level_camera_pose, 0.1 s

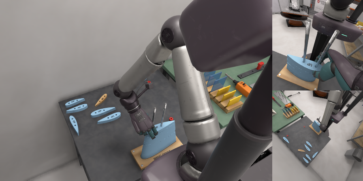R 102 822 576, 31 94 15, 45 0 -89, 26, tips 14 27 124, 23 68 125, 6 67 125, -10 42 56, -22 42 51. Base. Camera 1041, 3 71 71, 100 -4 0
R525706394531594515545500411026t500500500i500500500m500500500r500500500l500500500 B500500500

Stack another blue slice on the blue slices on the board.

R525706394531594515545500411011t501506499i500496499m500496499l501500500
